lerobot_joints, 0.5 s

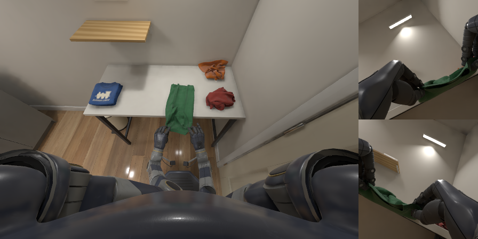R joints 67 -25 -35 56 127 -74 -158, 422 -69 14, 90 28 -35, 35 4 94, 0, tips 16 36 125, 23 51 126, 3 50 126, -12 47 122, -28 88 110. L joints 90 -31 -32 55 102 -85 -153, 427 68 13, 90 -28 -34, -35 4 -94, 0, tips 15 -39 124, 21 -50 126, 3 -48 126, -13 -47 122, -28 -49 109. Torso joints 631. Base. Head 0 60. Camera 99 0 695, 50 0 -87, 0 -100 0
{"right_j1.pos": 66.7, "right_j2.pos": -24.9, "right_j3.pos": -34.6, "right_j4.pos": 55.8, "right_j5.pos": 126.5, "right_j6.pos": -74.4, "right_j7.pos": -157.8, "right_grip.pos": 0, "right_thumb_x.pos": 15.7, "right_thumb_y.pos": 36.4, "right_thumb_z.pos": 125.4, "right_index_x.pos": 23.0, "right_index_y.pos": 51.2, "right_index_z.pos": 126.0, "right_middle_x.pos": 3.3, "right_middle_y.pos": 50.5, "right_middle_z.pos": 126.0, "right_ring_x.pos": -12.4, "right_ring_y.pos": 46.7, "right_ring_z.pos": 121.7, "right_little_x.pos": -27.9, "right_little_y.pos": 88.2, "right_little_z.pos": 109.6, "left_j1.pos": 89.6, "left_j2.pos": -31.3, "left_j3.pos": -32.0, "left_j4.pos": 54.9, "left_j5.pos": 102.1, "left_j6.pos": -85.3, "left_j7.pos": -153.1, "left_grip.pos": 0, "left_thumb_x.pos": 15.2, "left_thumb_y.pos": -38.5, "left_thumb_z.pos": 124.4, "left_index_x.pos": 21.4, "left_index_y.pos": -50.4, "left_index_z.pos": 125.7, "left_middle_x.pos": 2.7, "left_middle_y.pos": -48.3, "left_middle_z.pos": 125.6, "left_ring_x.pos": -12.6, "left_ring_y.pos": -47.0, "left_ring_z.pos": 121.8, "left_little_x.pos": -28.0, "left_little_y.pos": -48.6, "left_little_z.pos": 109.4, "t1.pos": 631.1, "forward.pos": 0.0, "left.pos": 0.0, "turn_left.pos": 0.0, "pan.pos": -0.1, "tilt.pos": 59.9}

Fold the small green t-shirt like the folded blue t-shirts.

{"right_j1.pos": 55.0, "right_j2.pos": -25.9, "right_j3.pos": -27.4, "right_j4.pos": 71.5, "right_j5.pos": 115.5, "right_j6.pos": -64.1, "right_j7.pos": -137.9, "right_grip.pos": 0, "right_thumb_x.pos": 19.1, "right_thumb_y.pos": 68.6, "right_thumb_z.pos": 109.9, "right_index_x.pos": 18.4, "right_index_y.pos": 31.9, "right_index_z.pos": 117.1, "right_middle_x.pos": 4.7, "right_middle_y.pos": 40.8, "right_middle_z.pos": 120.8, "right_ring_x.pos": -12.5, "right_ring_y.pos": 47.7, "right_ring_z.pos": 121.7, "right_little_x.pos": -27.7, "right_little_y.pos": 89.2, "right_little_z.pos": 109.6, "left_j1.pos": 81.0, "left_j2.pos": -33.2, "left_j3.pos": -29.2, "left_j4.pos": 71.3, "left_j5.pos": 93.6, "left_j6.pos": -79.2, "left_j7.pos": -134.1, "left_grip.pos": 0, "left_thumb_x.pos": 18.3, "left_thumb_y.pos": -67.6, "left_thumb_z.pos": 110.7, "left_index_x.pos": 18.7, "left_index_y.pos": -33.2, "left_index_z.pos": 117.7, "left_middle_x.pos": 4.7, "left_middle_y.pos": -39.5, "left_middle_z.pos": 120.6, "left_ring_x.pos": -12.6, "left_ring_y.pos": -47.7, "left_ring_z.pos": 121.8, "left_little_x.pos": -27.9, "left_little_y.pos": -49.4, "left_little_z.pos": 109.4, "t1.pos": 631.1, "forward.pos": 0.0, "left.pos": 0.1, "turn_left.pos": 0.0, "pan.pos": -0.2, "tilt.pos": 59.8}
